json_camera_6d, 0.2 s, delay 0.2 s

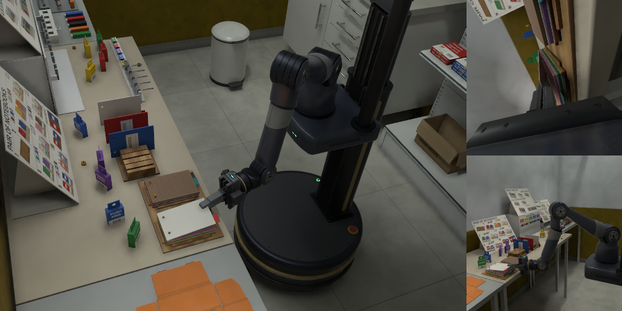R -87 149 1498, -80 45 -38, 5 70 72, 1. Base. Camera 1182, 7 -73 -68
{"arm": {"position": [-0.087, 0.149, 1.498], "rotation": [-0.593, -0.557, 0.582, 0.051, 0.695, 0.717], "gripper": 0.001}, "base": [0.000, 0.000, 0.000]}

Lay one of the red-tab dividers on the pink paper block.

{"arm": {"position": [-0.086, 0.150, 1.497], "rotation": [-0.593, -0.557, 0.581, 0.051, 0.694, 0.718], "gripper": 0.014}, "base": [0.000, 0.000, 0.000]}
